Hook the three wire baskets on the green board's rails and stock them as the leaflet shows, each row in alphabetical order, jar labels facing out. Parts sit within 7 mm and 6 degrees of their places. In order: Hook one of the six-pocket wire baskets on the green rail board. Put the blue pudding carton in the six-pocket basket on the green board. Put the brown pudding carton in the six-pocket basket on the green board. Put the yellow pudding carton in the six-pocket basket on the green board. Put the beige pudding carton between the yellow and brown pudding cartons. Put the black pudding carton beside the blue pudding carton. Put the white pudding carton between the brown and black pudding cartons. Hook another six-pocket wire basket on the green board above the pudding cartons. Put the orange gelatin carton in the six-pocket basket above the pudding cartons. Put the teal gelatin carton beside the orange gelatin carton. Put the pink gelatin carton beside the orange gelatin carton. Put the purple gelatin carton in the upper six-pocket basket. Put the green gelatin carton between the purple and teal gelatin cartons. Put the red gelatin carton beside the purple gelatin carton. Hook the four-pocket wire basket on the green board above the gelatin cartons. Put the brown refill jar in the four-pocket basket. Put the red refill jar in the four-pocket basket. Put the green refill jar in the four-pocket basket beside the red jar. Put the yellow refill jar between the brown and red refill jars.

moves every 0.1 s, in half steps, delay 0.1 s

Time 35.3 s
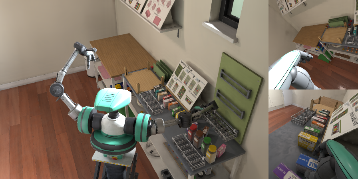C536 R609858639463591482455500590032t515515624i515579625m506543574r490540566l478539560e577803576 L408735664500600500478500403096t515512623i521394624m504394625r487393622l472396602e357742594

R500512500
hold
hold
Rt500503500i500497500
Rt500506500i500495500
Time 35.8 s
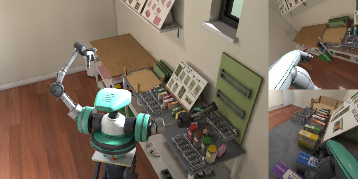C536 R609860639463591482456499590032t515515624i515579625m506543574r490540566l478539560e577805577 L407735664500600500478500403096t515512623i521394624m504394625r487393622l472396602e357742594

Ri500495500
Rt500504500i500495500
Rt500503500i500495500
Rt500503500i500495500
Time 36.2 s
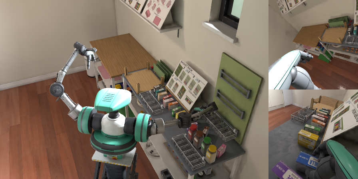C536 R609860639463591482456500590023t515520624i515573625m506543574r490540566l478539560e577805577 L408735664500600500478500403096t515512623i521394624m504394625r487393622l472396602e357742594

Rt500503500i500495500
Rt500504500i500494500
R500500500i500499500
Rt500505499i501494498r500500499l501500499
